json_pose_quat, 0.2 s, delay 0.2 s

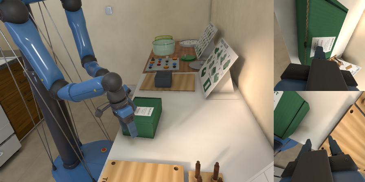R 546 -316 924, 17 -1 -98, 75 -65 14, 60. L 504 -118 903, 62 -1 -79, 79 -2 62, 0. Base. Camera 790 -878 1426, -28 84 -47, 96 26 -11
{"right": {"position": [0.546, -0.316, 0.924], "rotation": [0.040, 0.904, 0.419, 0.077], "gripper": 0.060}, "left": {"position": [0.504, -0.118, 0.903], "rotation": [0.234, 0.676, 0.660, 0.229], "gripper": 0.000}, "base": [0.000, 0.000, 0.000]}

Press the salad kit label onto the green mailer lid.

{"right": {"position": [0.548, -0.316, 0.923]}, "left": {"position": [0.505, -0.118, 0.891], "rotation": [0.233, 0.677, 0.660, 0.228]}}
